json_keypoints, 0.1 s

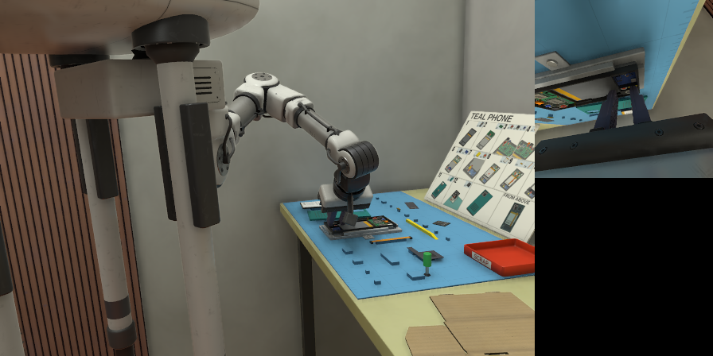R 578 -76 29, 38 53 -76, -80 59 1, 20. Base. Camera -228 -652 346, 69 69 -20, 70 -72 -6
{"arm": {"points": [532.7, -138.7, 120.6, 594.6, -87.4, 29.2, 562.4, -63.6, 29.5]}, "base": [0.0, 0.0, 0.000]}

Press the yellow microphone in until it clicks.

{"arm": {"points": [532.7, -137.4, 120.9, 594.6, -86.9, 29.2, 562.5, -63.2, 29.2]}, "base": [-0.1, -0.1, 0.000]}
